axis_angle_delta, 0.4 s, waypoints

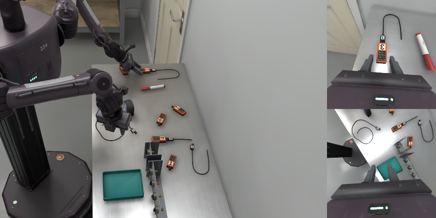R 502 -19 263, -5 28 -96, 98 21 1, 34. L 237 584 19, 54 48 -70, 66 -75 0, 48. Base. Camera 947 -663 1182, -28 65 -71, 87 48 10

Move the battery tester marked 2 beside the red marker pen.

right position: 0.0 0.0 0.0; rotation: -0.01 -1.00 0.08 0.1
left position: -1.6 -1.4 2.1
base: 0.0 0.0 0.0
